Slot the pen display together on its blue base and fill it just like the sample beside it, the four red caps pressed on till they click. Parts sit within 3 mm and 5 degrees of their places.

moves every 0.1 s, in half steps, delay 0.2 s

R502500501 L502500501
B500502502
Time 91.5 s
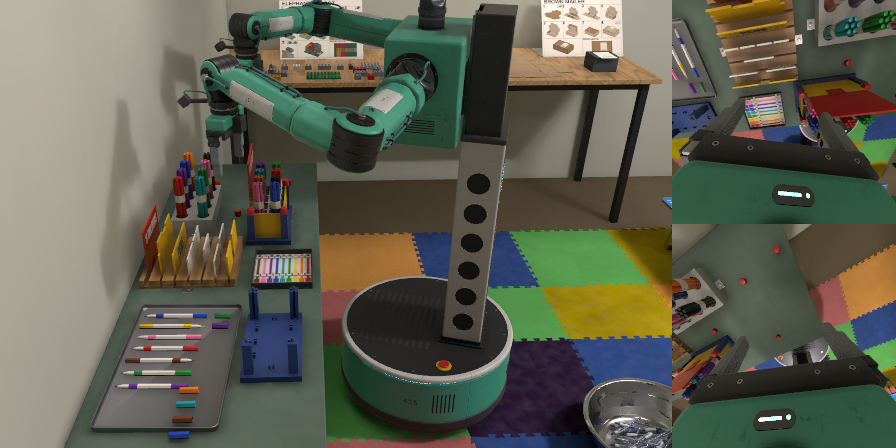C528 R435649724500600500526500596110e485606803 L436648604500600500526500596110e510614549

B501508508
B501517516
B501526524
B501535531
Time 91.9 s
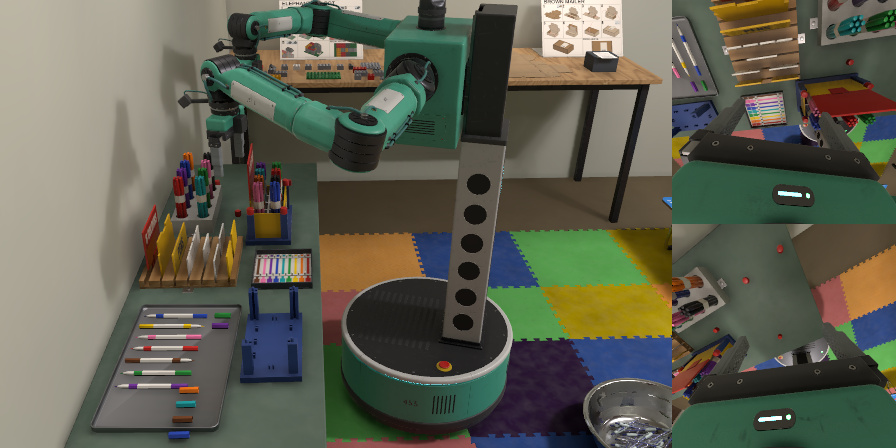C528 R434648721500600499525500597110e484605801 L437647601500600500525500597110e511614548

B502542538
B501549545
B501555551
B501560555
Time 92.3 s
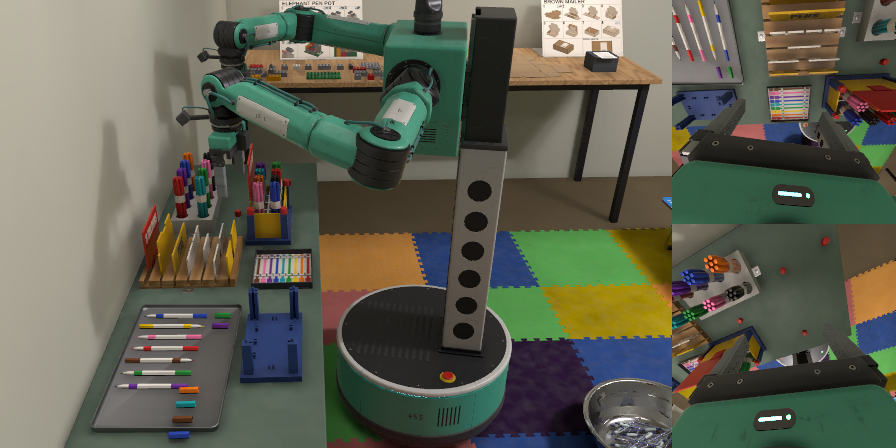C528 R428649692500600500515500599110e471605779 L443648572500600500515500599110e520614529

B501564559
B501567562
B501569564
B500570565
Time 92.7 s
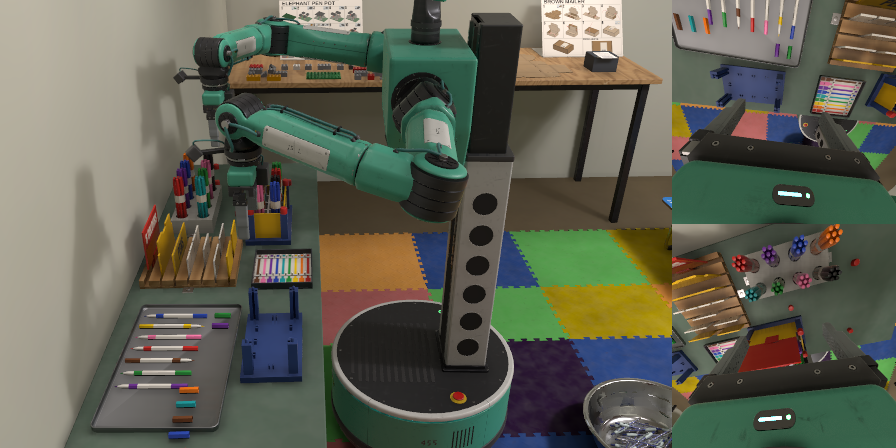C528 R425649642501600500499500600110e454605738 L459648527500600500499500600110e541614499

B500569564
B501567562
B501565560
B501561556
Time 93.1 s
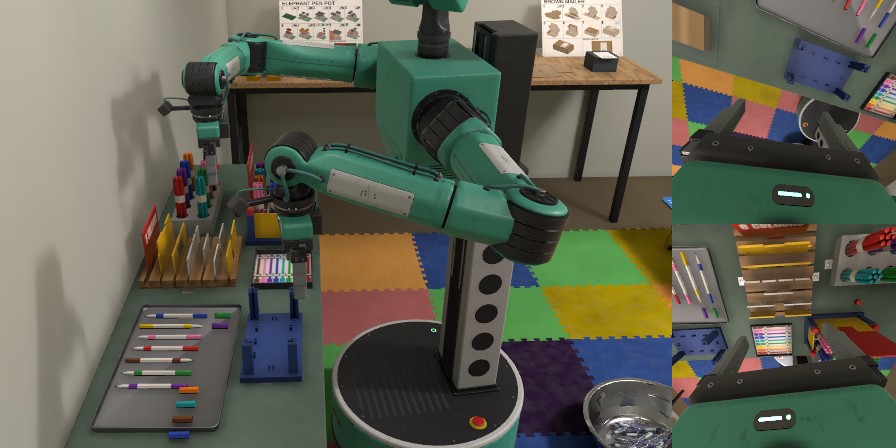C528 R431649586501600500480500598110e442605686 L486648480500600500480500598110e572614468

B501557553
B501550547
B501544541
B501536534
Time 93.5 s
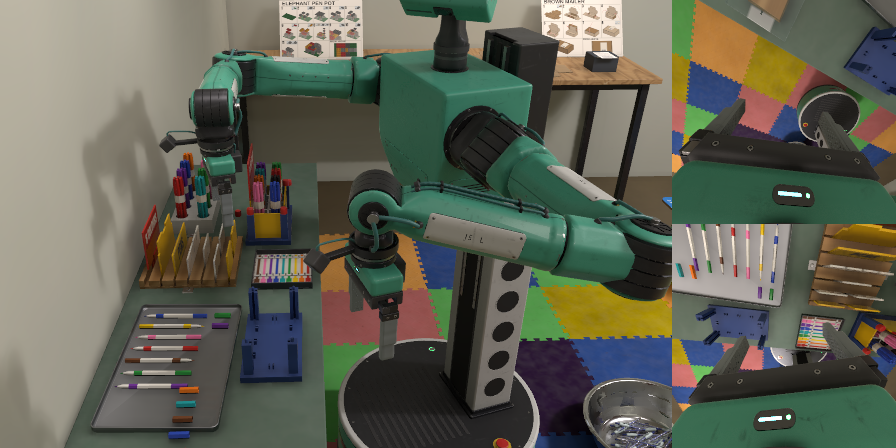C528 R445649540500600500465500594110e439605639 L516648444500600500465499594110e604614445

B501529527
B501520518
B501511510
hold
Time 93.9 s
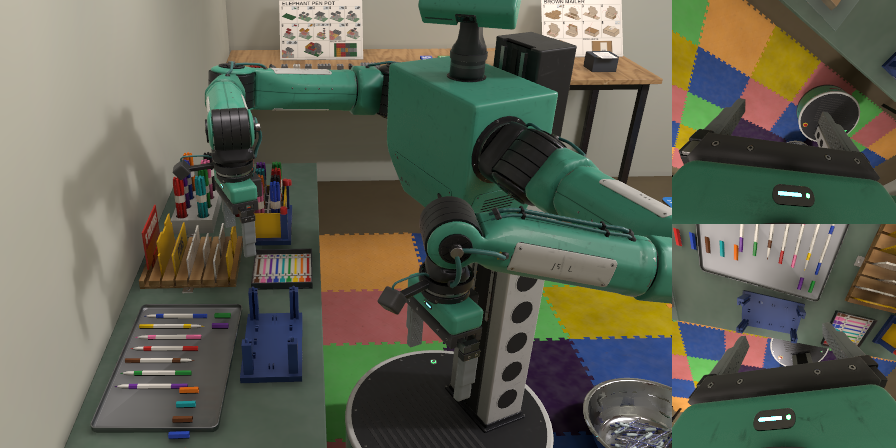C528 R456649515500600500456500590110e441605610 L536648426499600500456499590110e626614434

R499502506
hold
hold
hold
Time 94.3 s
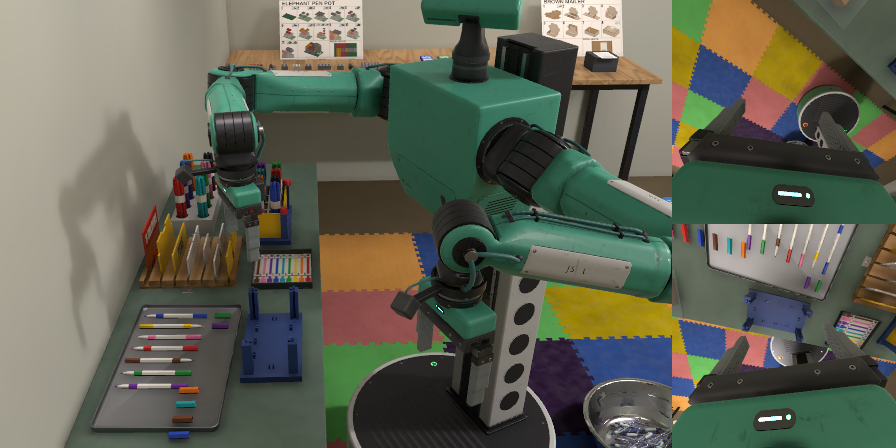C528 R457649513501600500455500589110e442606605 L538648424500600500455500589110e629614432

R492508518500512500460
R480516538500524500460
R473522552500534500460 L499498506
R474524554500538500460
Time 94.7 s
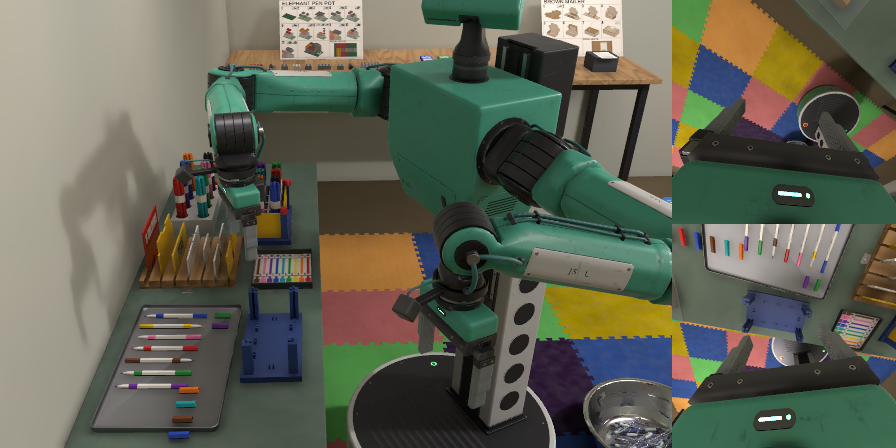C528 R456650514500600500461500592087e442606605 L539648423500600500455499589110e630614432

R472524554500538500460
R471524552500538500471
R472526554500538500500
R472526554500538500500
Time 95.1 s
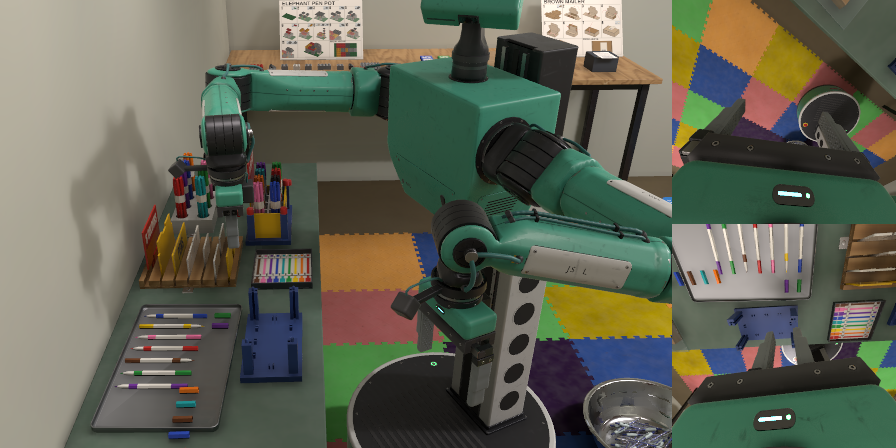C528 R450654525501600500486500599018e439608616 L538648424500600500455500589110e629614432

R472526554500538500500
R472524554500538500500
R472524554500540500500
R472524554500540500500
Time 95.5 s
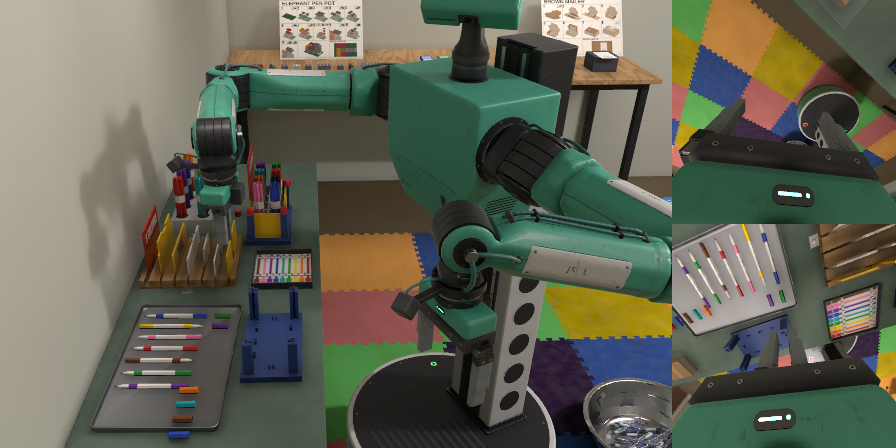C528 R444660536501600500514500599016e437611628 L538648424500600500455500589110e629614432

R472526554500538502500
R472526554500538502500
R472526554500538500500
R470524556500538500500
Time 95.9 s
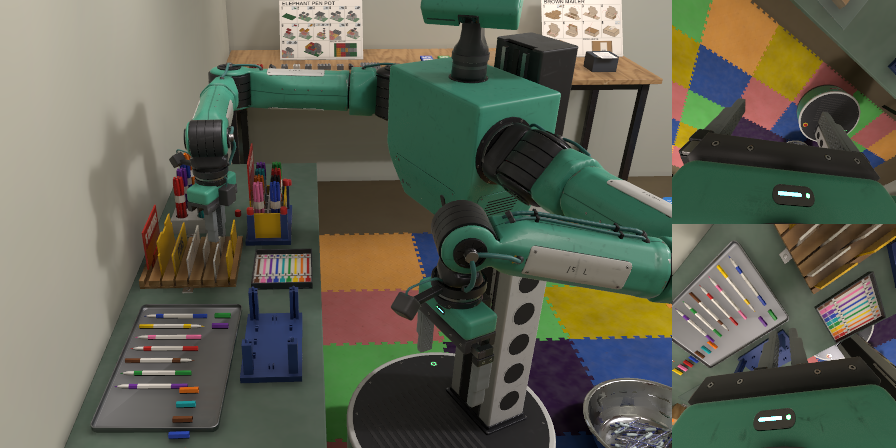C528 R438665547500600500542500591016e436614639 L538648424500600500455500589110e629614432

R470524556500538500500
R472526554500538500500e505502546
R471526552500540500500e504500544
R472524554500540500500e508500541
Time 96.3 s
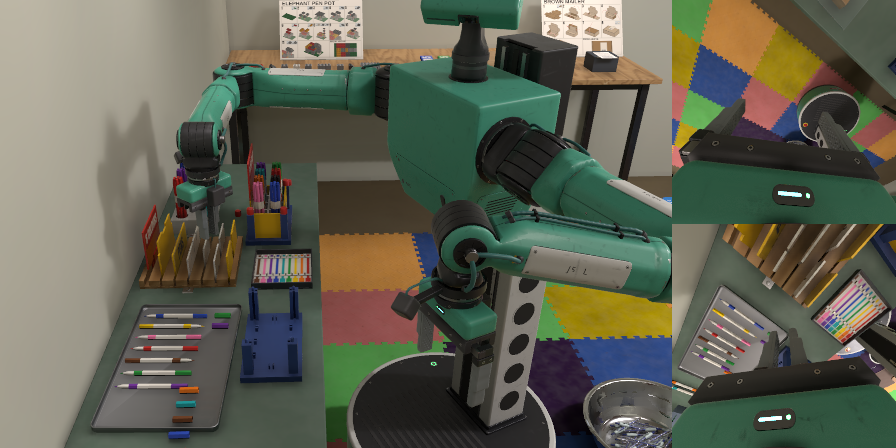C528 R431670558500600500565500576016e437616650 L538648424500600500455500589110e629614432

R472526554500538500500
R472524554500538500500
R472526554500538500500
R472526554500538502500
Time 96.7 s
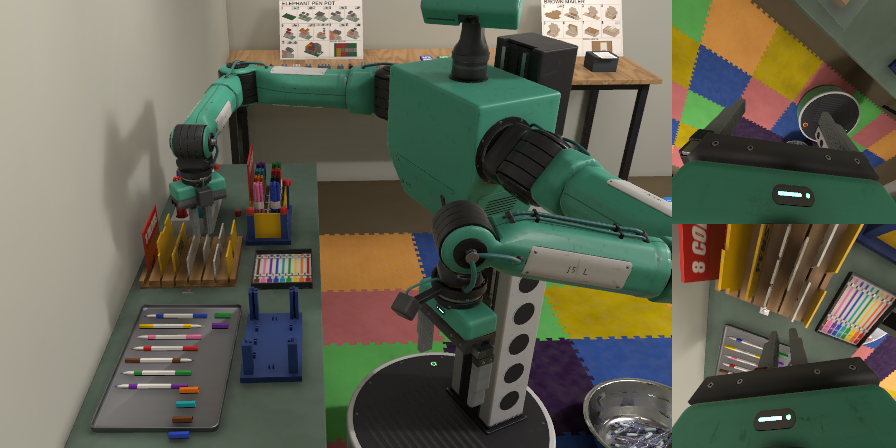C528 R425675568501600500584500554016e439618660 L538648424500600500455500589110e630614432

R472528554500538502500
R472528554500538500500
R471530552500538500500
R473530550500536500500
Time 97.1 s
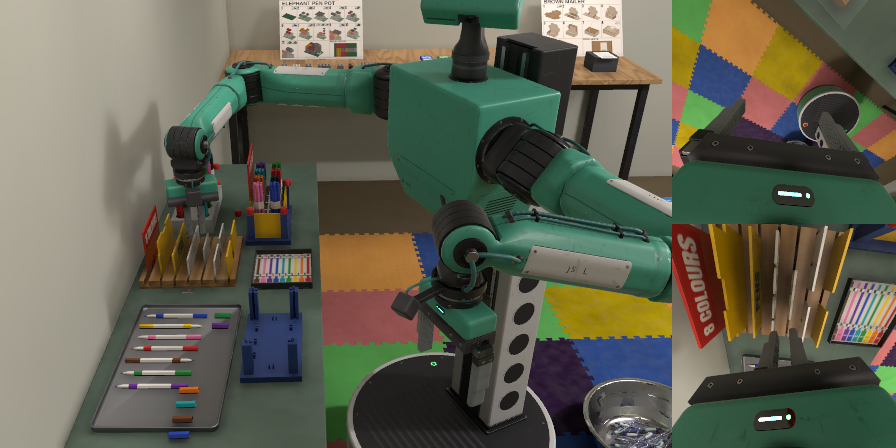C528 R419680579500600500596500528016e441620669 L538648424500600500455500589110e630614432

R481526540500528500500
R488522526500518500500
R495514514
R497506505500502502500
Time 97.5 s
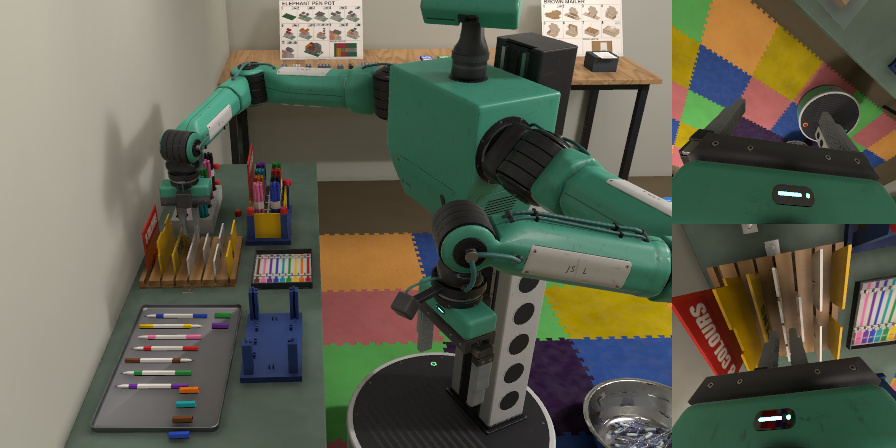C528 R414685588501600500600499506016e444623676 L538648424500600500455500589110e629614432

R500502502
hold
hold
hold
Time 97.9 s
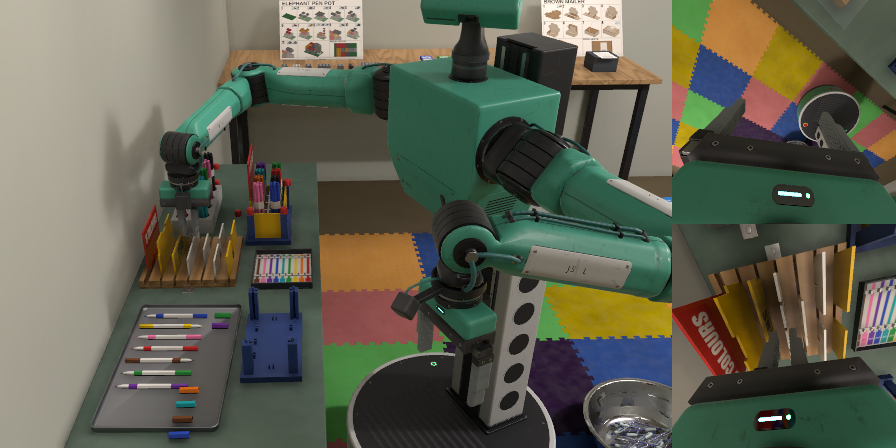C528 R413687589500600500600500503016e445623677 L538648424500600500455500589110e629614432

hold
R503502503
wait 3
R502534501
R506562501500498500500
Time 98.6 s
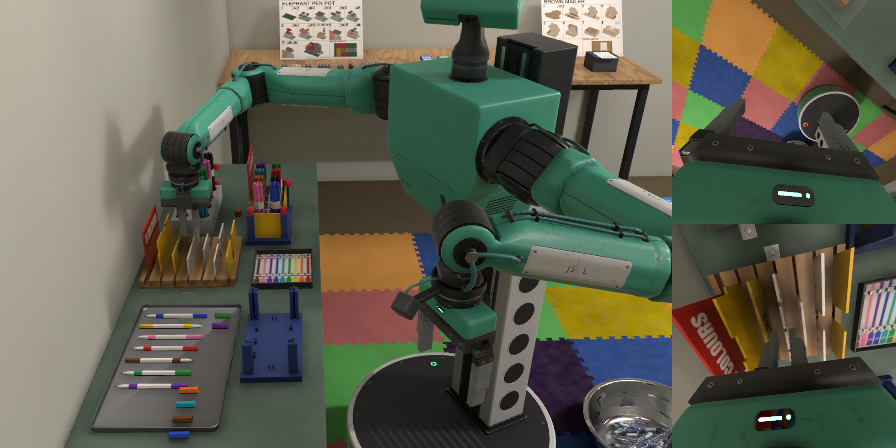C528 R414687589500600500600500504016e445623677 L538648424500600500455500589110e629614432

R506558501e499512494
R502530500
R502510501498500500500
R502504501
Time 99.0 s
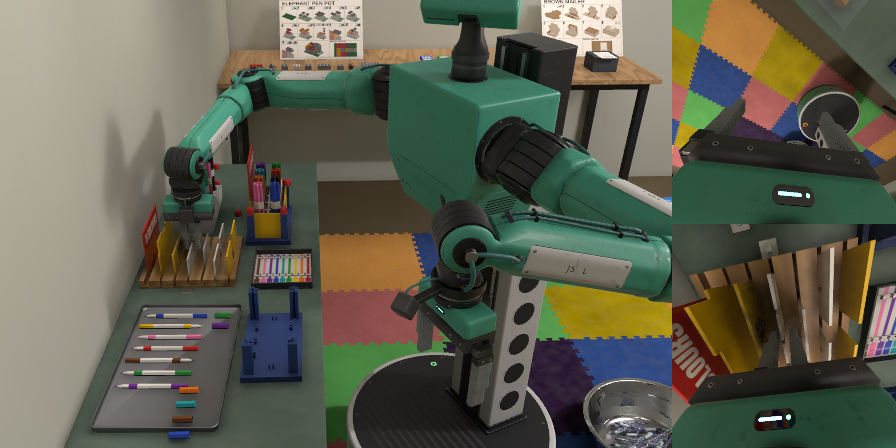C528 R414696589500600501600500504016e445626676 L538648424500600500455500589110e629614432

hold
R500502502500500500484
R500502502
hold
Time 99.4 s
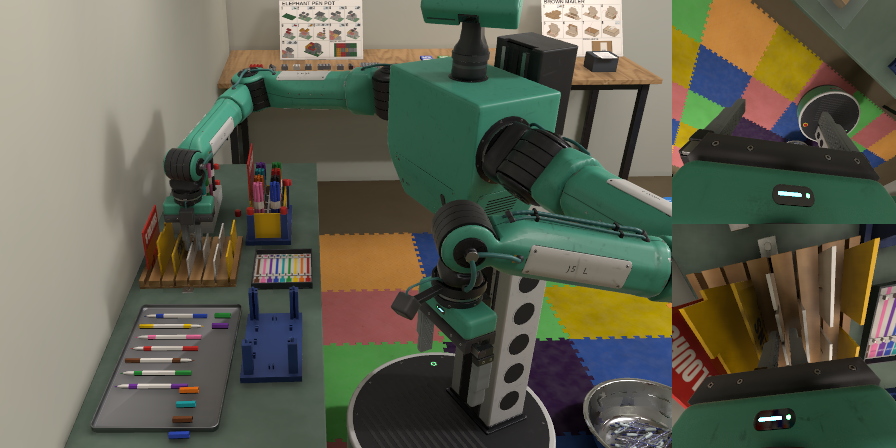C528 R414697589500600500600500505013e445627676 L538648424500600500455500589110e630614432

hold
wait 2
R502476501
R504450499
R510430489
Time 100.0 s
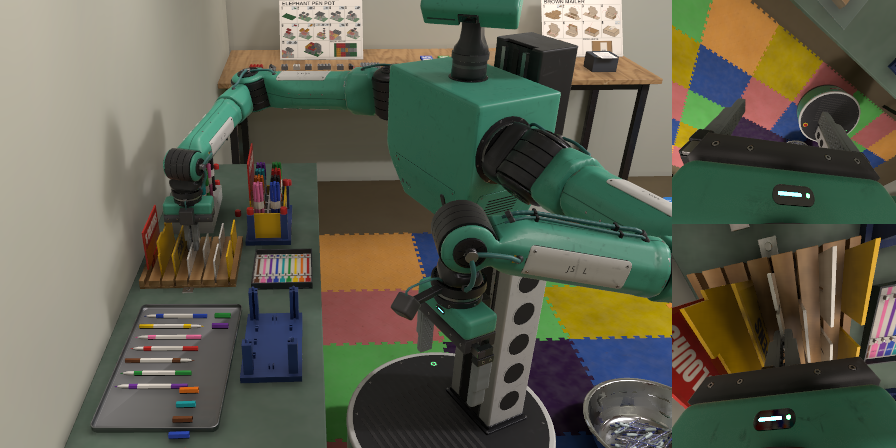C528 R414697589500600500600500505003e445627676 L538648424500600500455500589110e629614432

R519428475
R535438449
R550452426e478476442
R559466412e475478428 Le493494497
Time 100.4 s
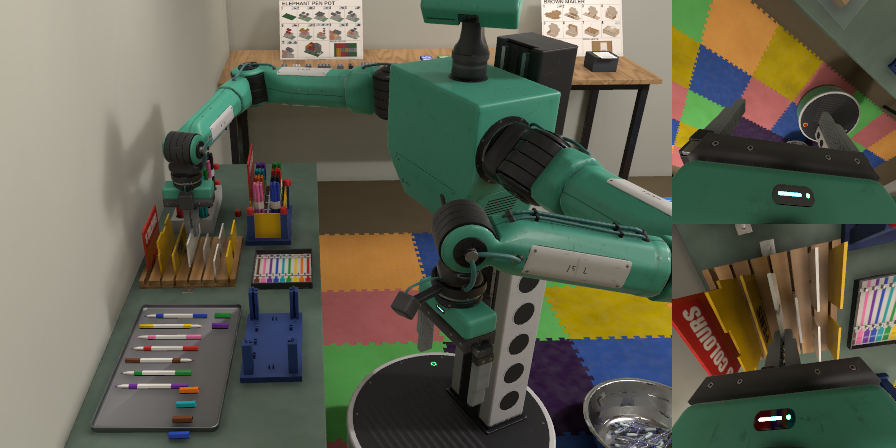C528 R415686588500600500600500504003e444622676 L538648424500600500455500589110e630614432

R563476409e475480420
R565486409 Le493502497
R564484407
R564486407
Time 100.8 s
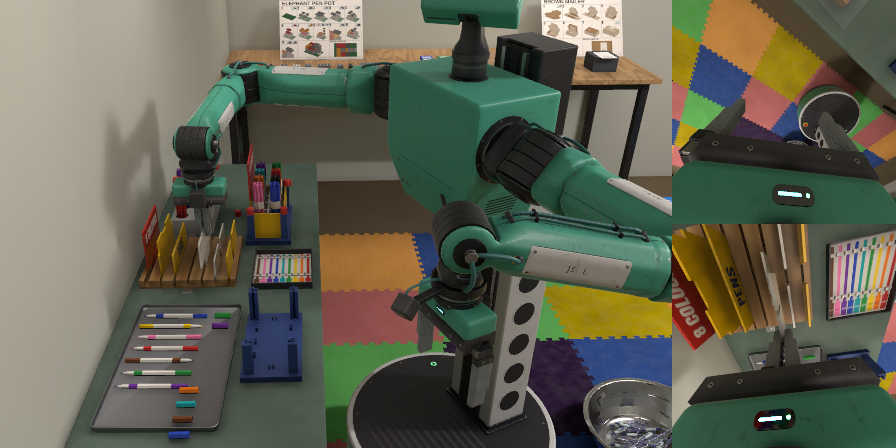C528 R426677572500600500600500505003e439619662 L538648424500600500455500589110e629615432

R564492407
R562488407498502500500
R564488407
R565488409
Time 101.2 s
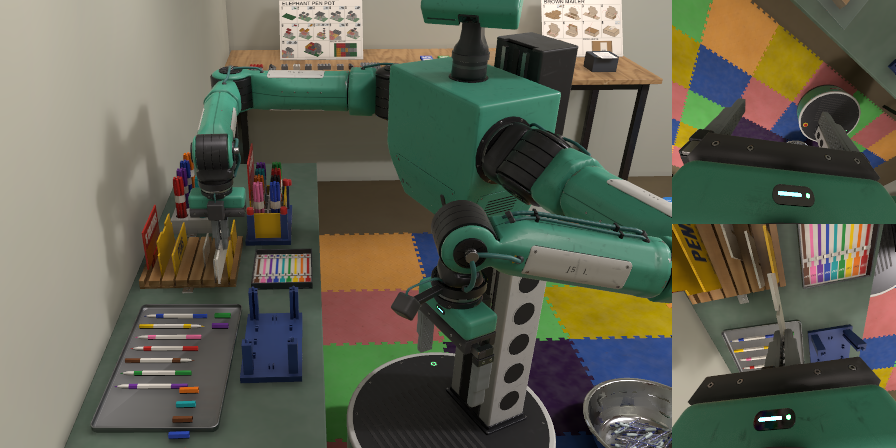C528 R441673549500600501600500505003e436617642 L538648424500600500455500589110e629614432

R564490407
R563492409
R561496411
R554502424
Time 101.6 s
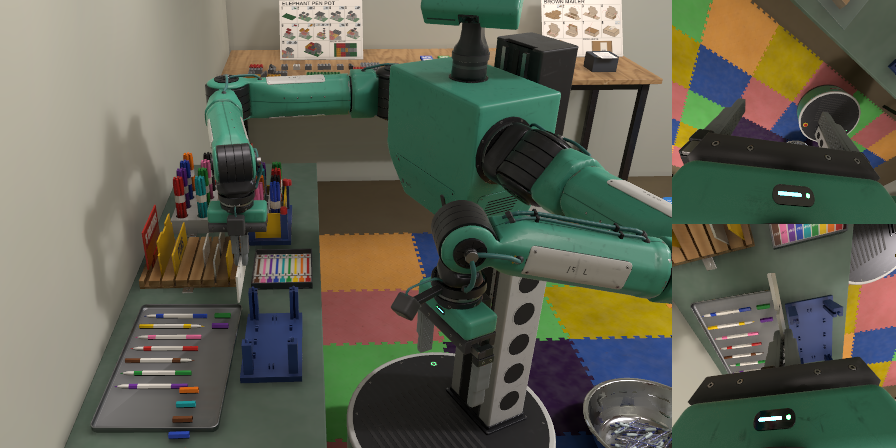C528 R454670529500600500600500504003e437616621 L538648424500600500455500589110e629614432

R545510438
R530516460
R516520480
R507514494
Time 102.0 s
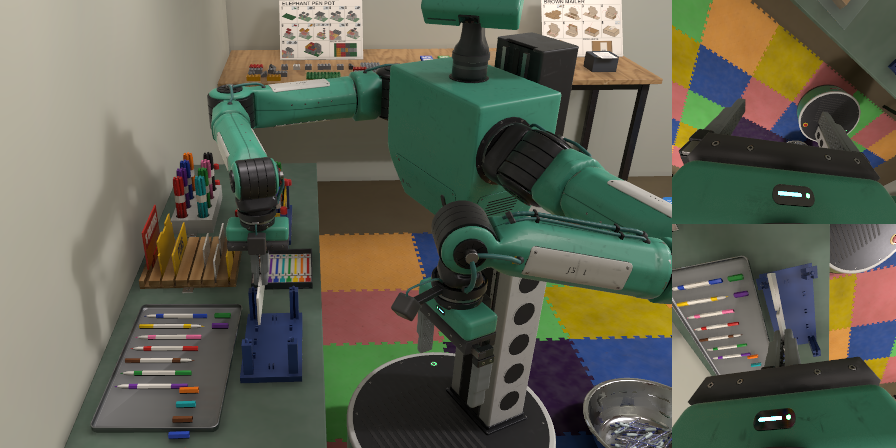C528 R465671512500600500600500504003e442617603 L538648424500600500455500589110e629614432

hold
R500500502
hold
R501504504
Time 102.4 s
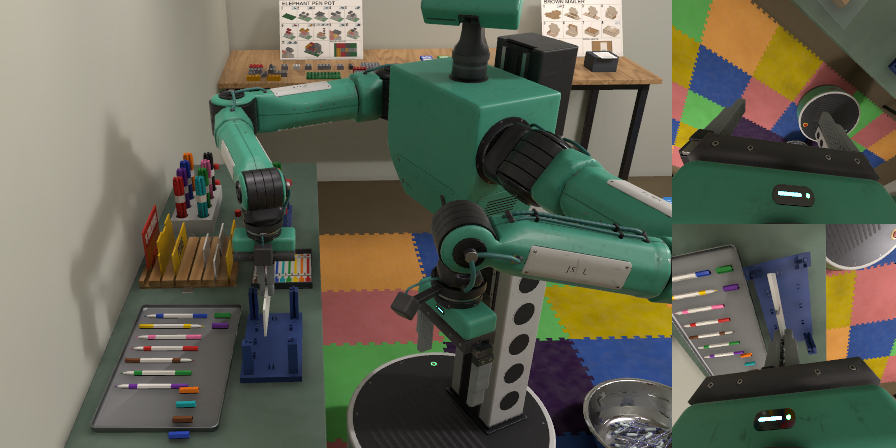C528 R467673509500600500600500504003e443618599 L538648424500600500455500589110e629614432

R506518509
R511538512500498500500
R511564510
R505580505
R500574502
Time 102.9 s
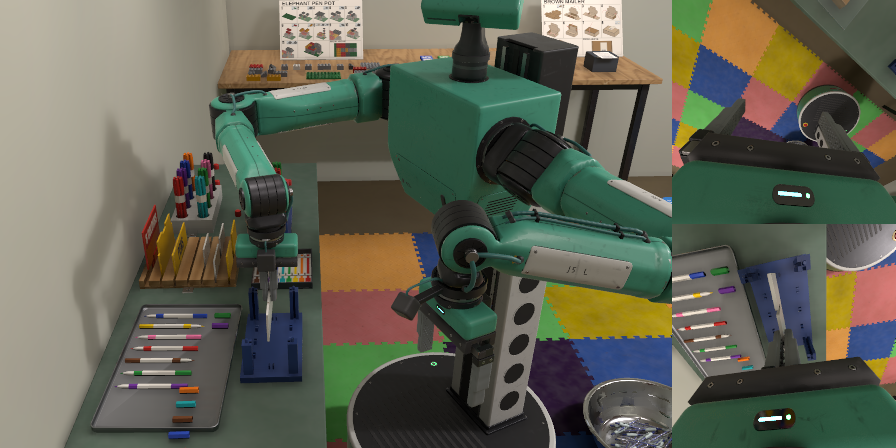C528 R469677510500600500600500504003e443620600 L538648424500600500455500589110e629614432

R500554502
R503538503
R501526504 L501500504
R501516504
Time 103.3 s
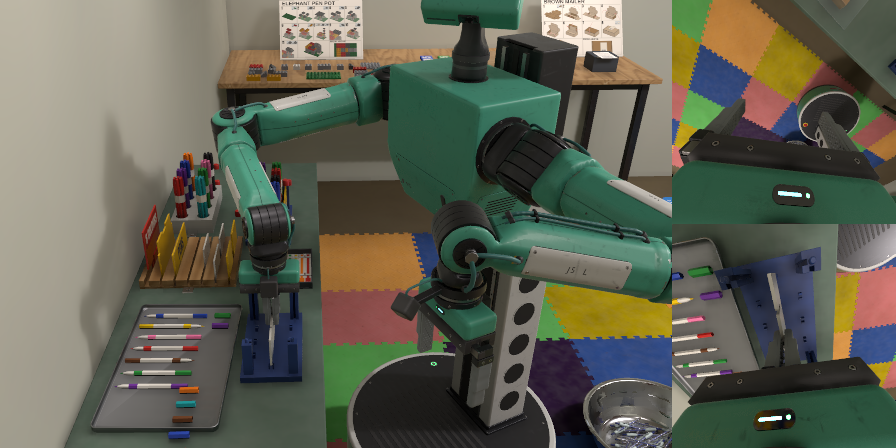C528 R469692510500600500600500505003e444628600 L538648424500600500455500589110e629614432

hold
hold
R500504502500500498513
hold
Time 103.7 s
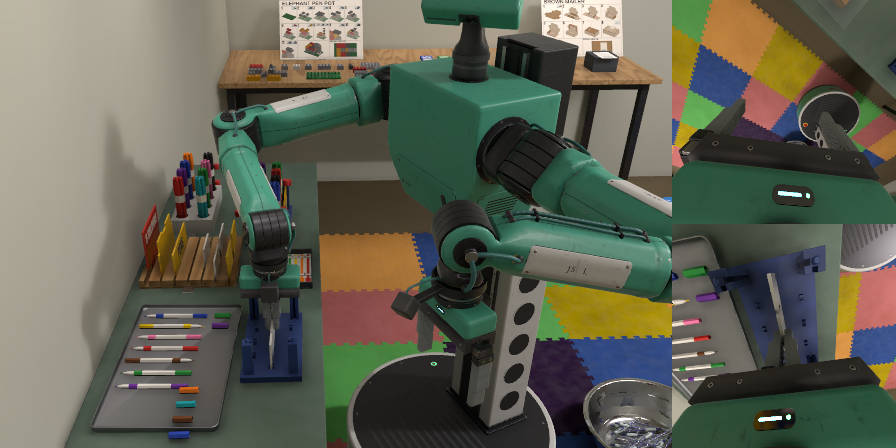C528 R469694510500600500600500505003e444629600 L538648424500600500455500589110e629614432

hold
hold
hold
hold
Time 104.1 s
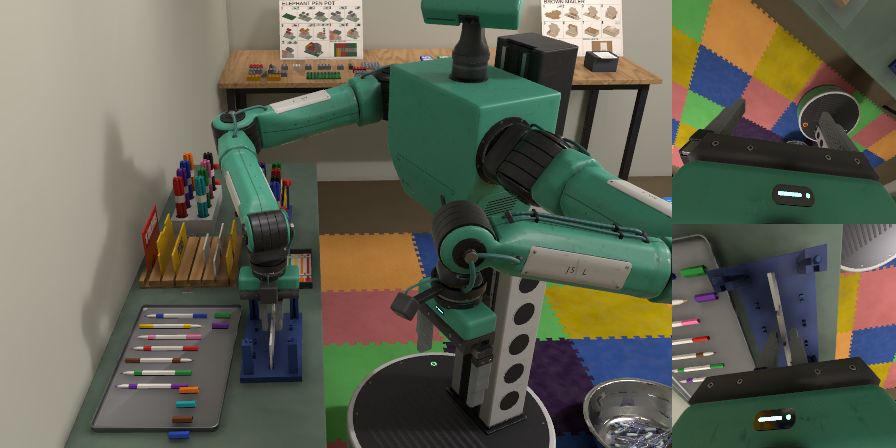C528 R469695510501600500600499505016e444630600 L538648424500600500455500589110e629614432

hold
R499478504
R496454511
R487444530
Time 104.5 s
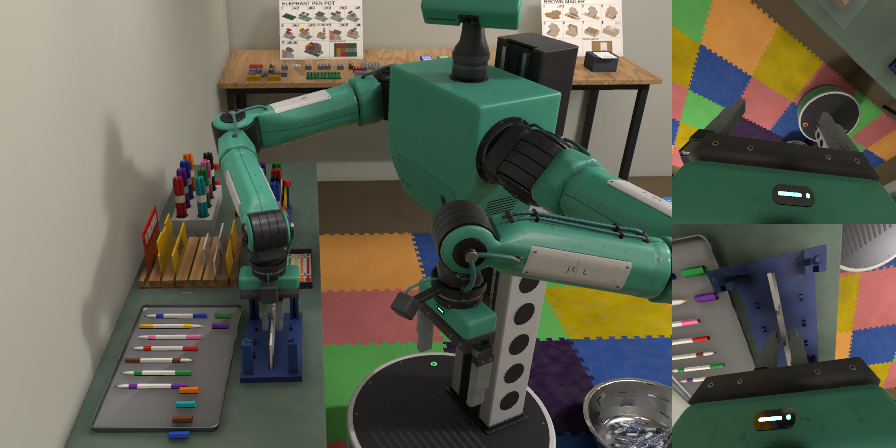C528 R469694510501600500600499505016e444630600 L538648424500600500455500589110e629614432

R473448552
R460462573
R449478590
R447492597
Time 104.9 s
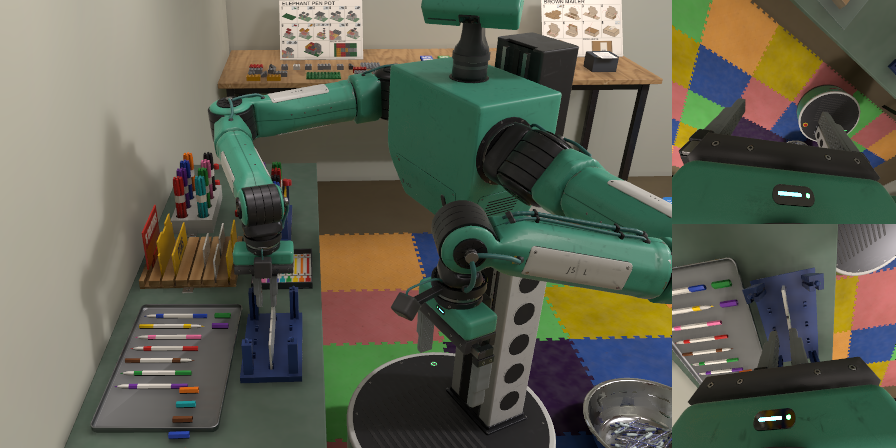C528 R465683518501600500600500505016e441624606 L538648424500600500455500589110e629614432

R447500599
R447504599
R447506599
R447506599
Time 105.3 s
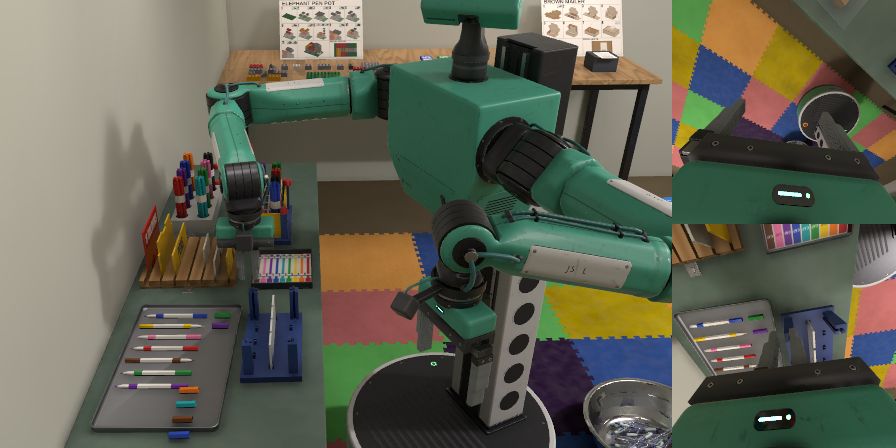C528 R454681537501600500600500505016e437622627 L538648424500600500455500589110e629614432

R447506597e506488593
R445504599e511482596
R447504597e515490591
R445506599e520492594
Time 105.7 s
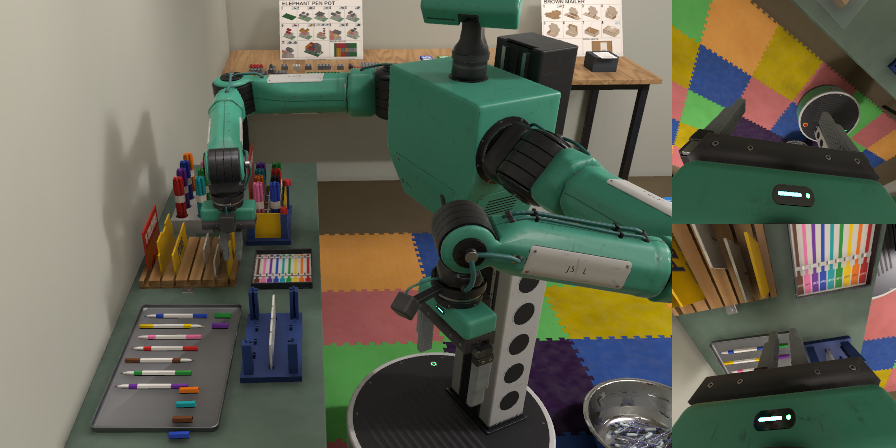C528 R443682558501600500600499505016e437622648 L538648424500600500455500589110e629614432

R447508597
R449510596
R451510590
R457518580
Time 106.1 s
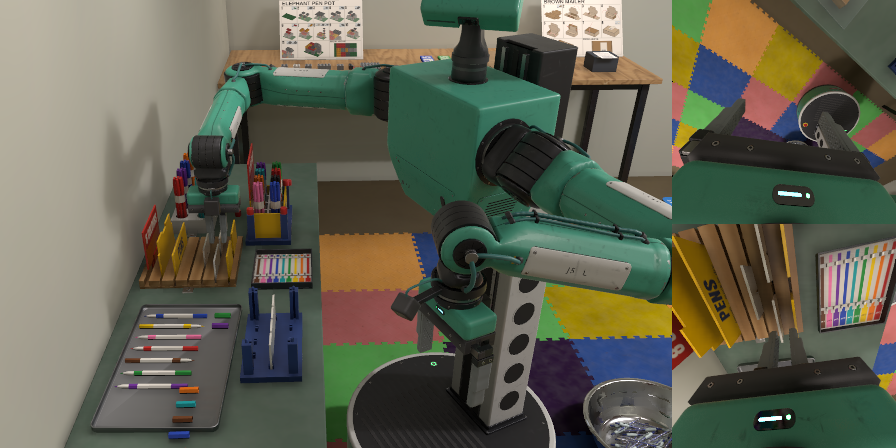C528 R431683578501600500600499505016e441621668 L538648424500600500455500589110e629615432

R466522564
R477524542
R487524524
R496516511
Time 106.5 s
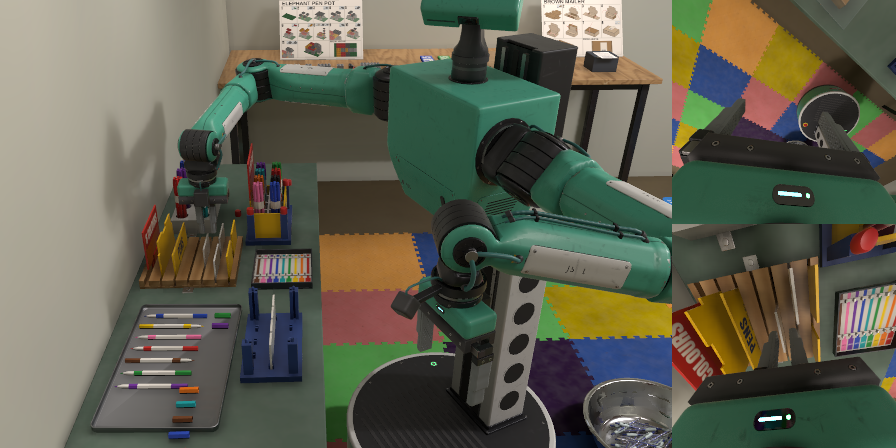C528 R423687593501600500600499505016e447622682 L538648424500600500455500589110e629615432

hold
hold
hold
R500524500
R500544500
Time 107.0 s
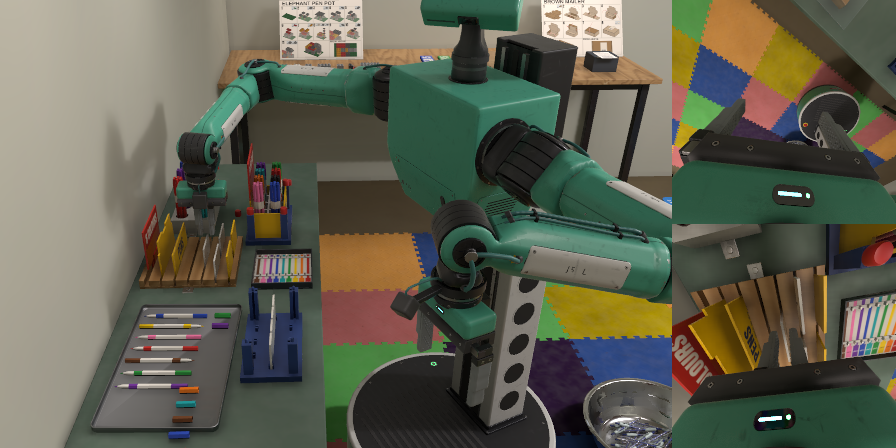C528 R422689595501600500600499505016e448623684 L538648424500600500455500589110e629615432

R500542502
R500524502500500502500e497494495
Re497490495
hold
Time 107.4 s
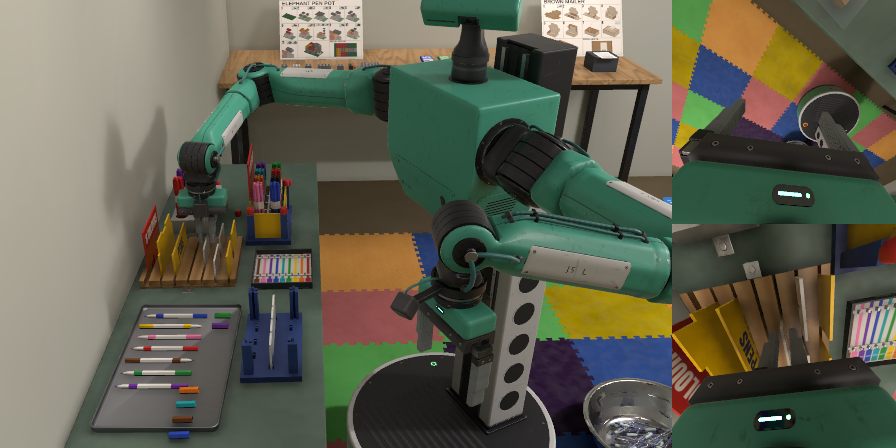C528 R422695595501600500600499505016e448625683 L538648424500600500455500589110e629615432

hold
R500502502500500500484
hold
hold
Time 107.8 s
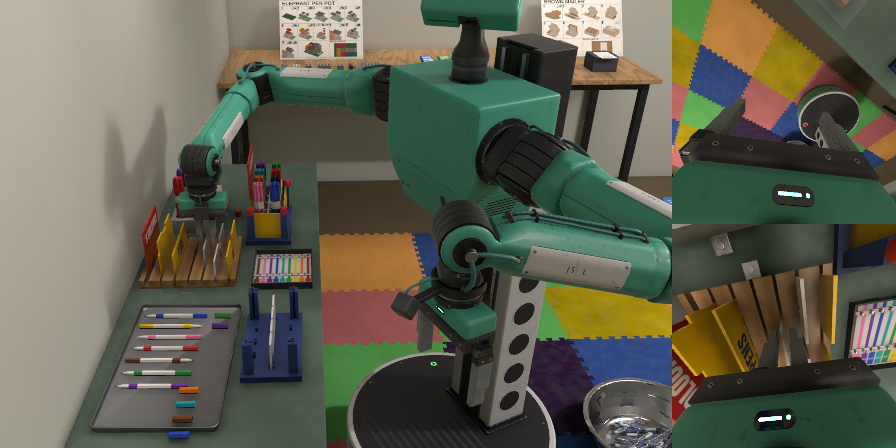C528 R422696595500600500600500505016e447625683 L538648424500600500455500589110e629615432

hold
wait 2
R502478501
R503452497500498500500
R509426486500494500500
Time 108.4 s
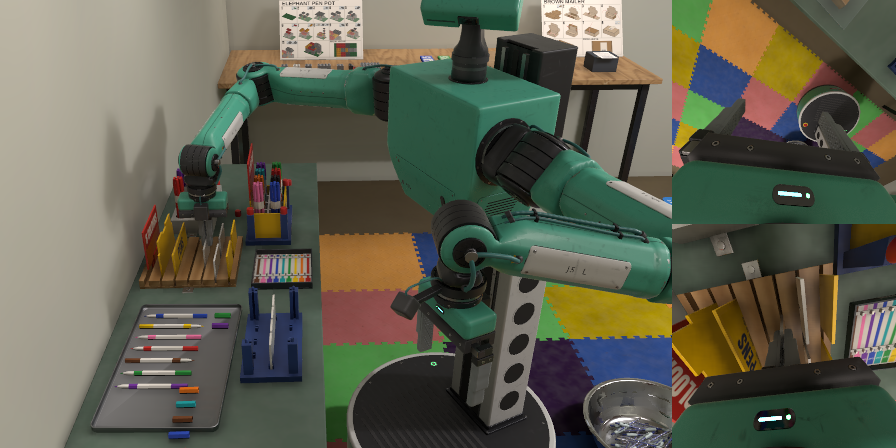C528 R422697595500600500600500505003e447625683 L538648424500600500455500589110e629615432

R514416472500486500500
R521420452500476500500
R530438435500470500500
R536460426500466500500
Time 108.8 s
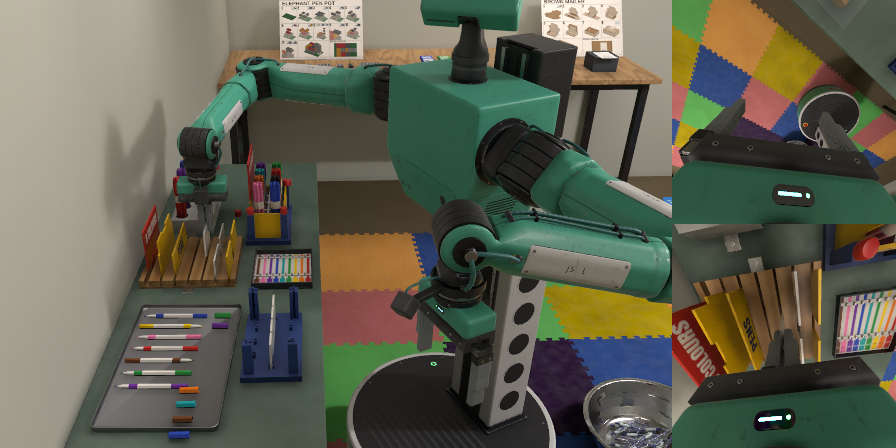C528 R423683592500600500600500510003e447620682 L538648424500600500455500589110e629615432

R537476421500462500500
R537492423500462500500e476484424
R537498423500462498500
R535498424498462499500
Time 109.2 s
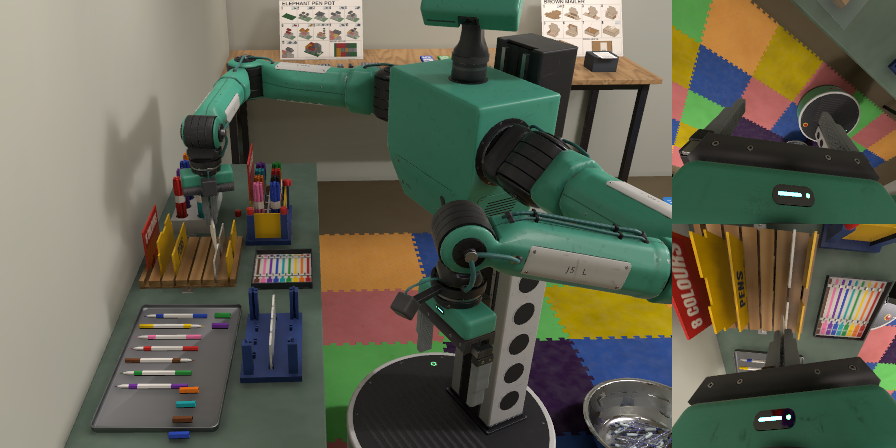C528 R430673577500600501594500533003e441617669 L538648424500600500455500589110e629615432

R535498424498462500500
R537500423498464500500
R537500423500464500500
R537498423500462500500
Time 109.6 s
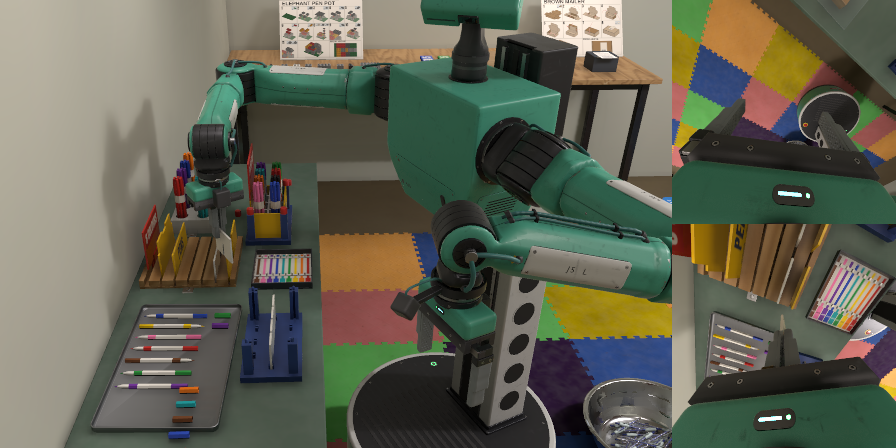C528 R437672560500600500581500558003e437616653 L538648424500600500455500589110e629614432

R537498421500462500500
R535498424498462500500
R535498424498462500500
R535498424498464500500
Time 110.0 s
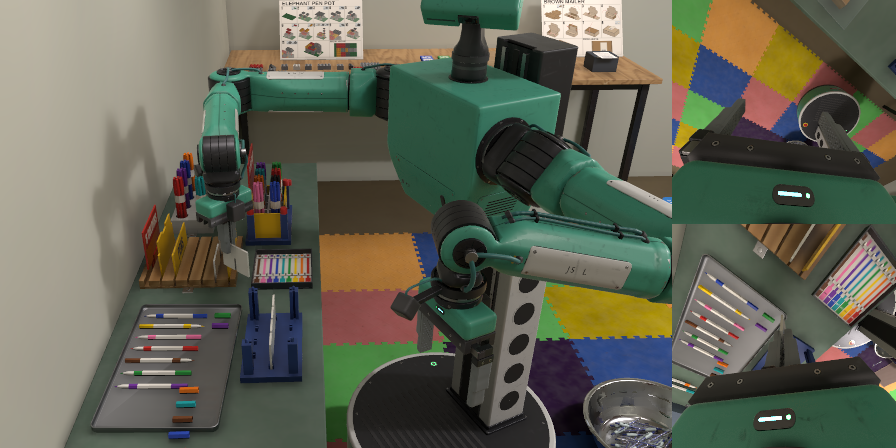C528 R444672545500600501565499576003e436616636 L538648424500600500455500589110e629614432

R537500423500464500500e513486417
R537500423500462500500
R535498424498462500500
R535498424498462500500
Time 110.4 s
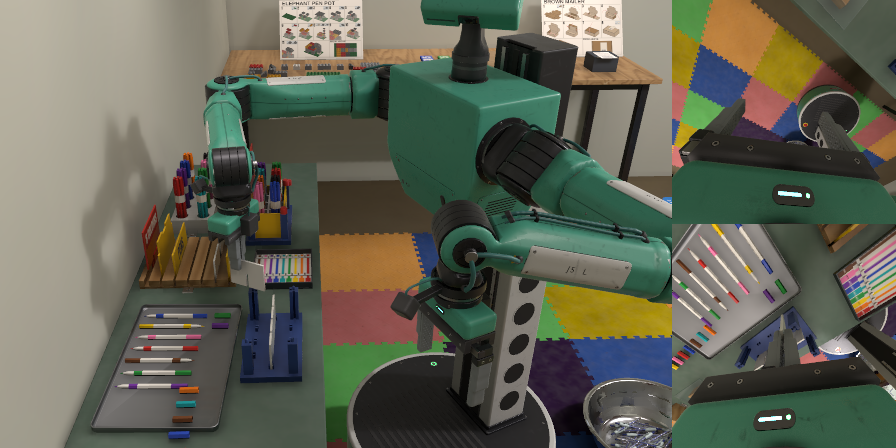C528 R452671527500600501540499592003e438616619 L538648424500600500455500589110e629614432

R536500426498464500500
R533502432500466500500
R529506442500470500500
R521510458498478500500
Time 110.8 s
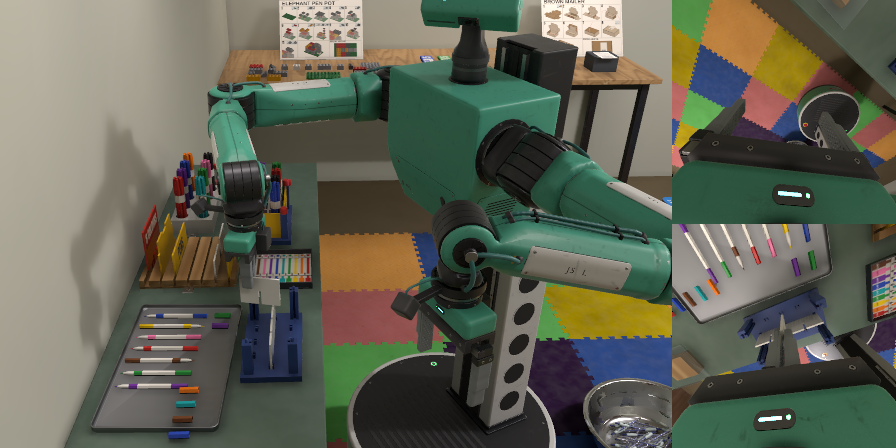C528 R460671510500600500513500599003e442615602 L538648424500600500455500589110e629615432

R514512474498486500500
R507508488
hold
hold
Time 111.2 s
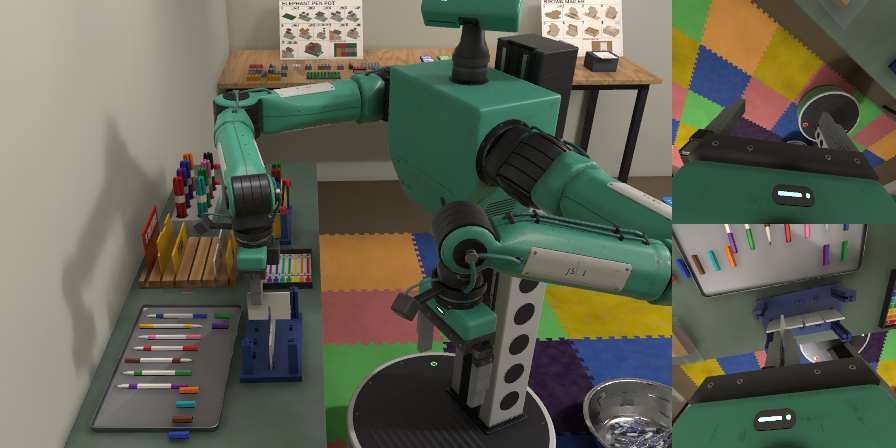C528 R464672500500600500496500600003e447617592 L538648424500600500455500589110e629615432

hold
R499514504
R499528504
R499544504
R501552504
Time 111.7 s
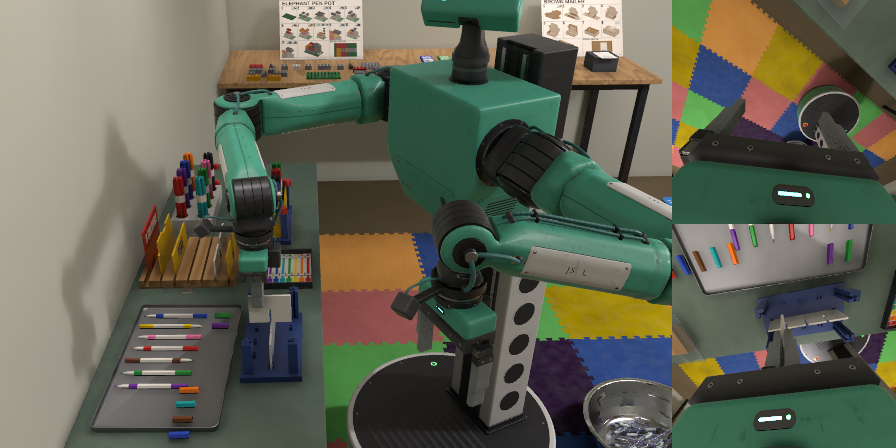C528 R464673499500600500495500600003e447617591 L538648424500600500455500589110e629615432

R500544502
R500530502
R500514502
R501506504
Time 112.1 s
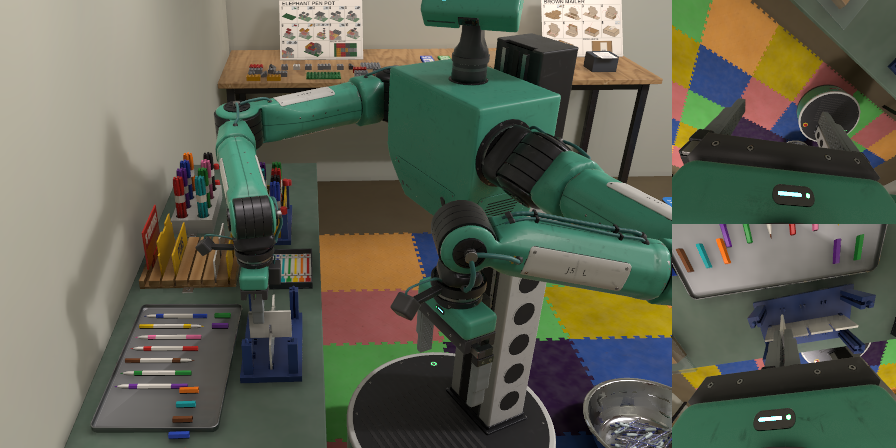C528 R464682499500600500495500600003e447622591 L538648424500600500455500589110e629615432

hold
hold
R502504501
R502508501
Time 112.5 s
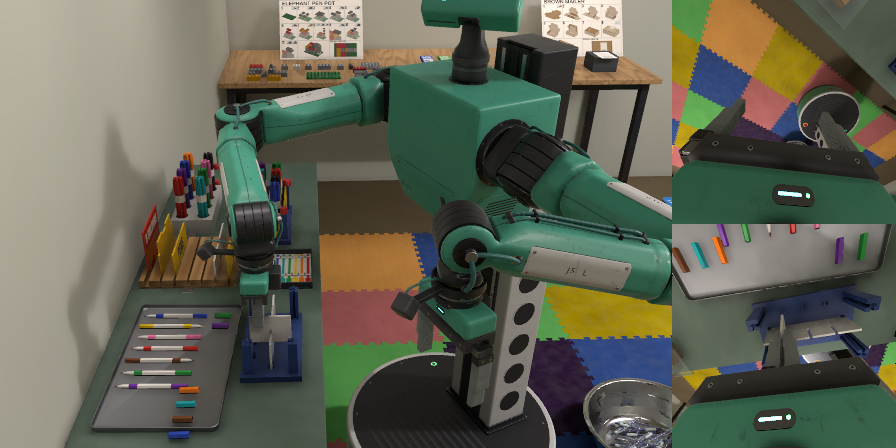C528 R464685500500600500495500600003e447623591 L538648424500600500455500589110e629615432

R500516502
R500520502
R500516502
hold
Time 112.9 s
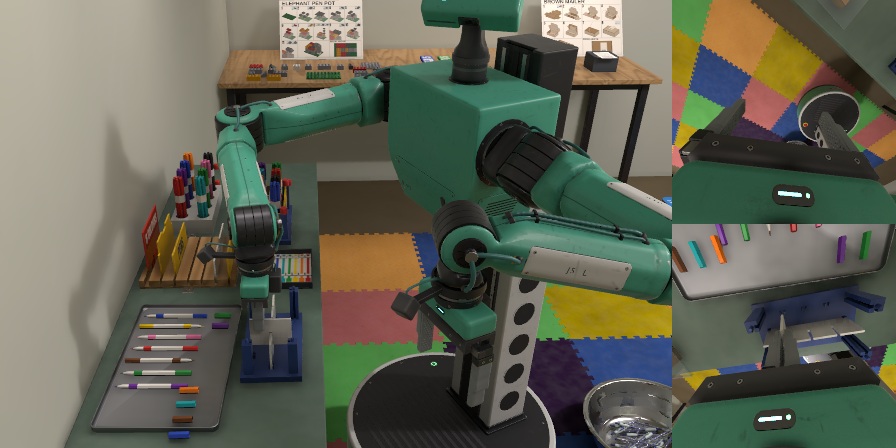C528 R464687499500600500495500600003e447624591 L538648424500600500455500589110e629615432

hold
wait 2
R501514504
R501528504
R500532502
